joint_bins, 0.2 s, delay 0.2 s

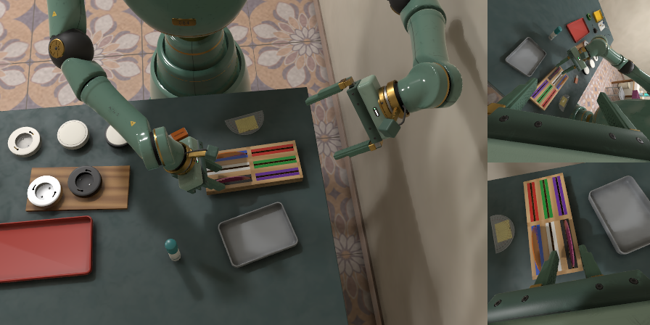R joints 66 0 -66 53 -123 78 -83, 540 94 52, -6 56 -83, 98 18 5, 38. L joints 69 57 -42 76 -96 109 -57, 534 312 291, 8 -79 -61, -67 -50 56, 110. Torso joints 327. Camera 1023 151 1191, -42 0 -91, -2 100 1

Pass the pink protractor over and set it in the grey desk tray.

128 127 128 127 128 128 128 89 128 128 128 128 128 128 128 255 128
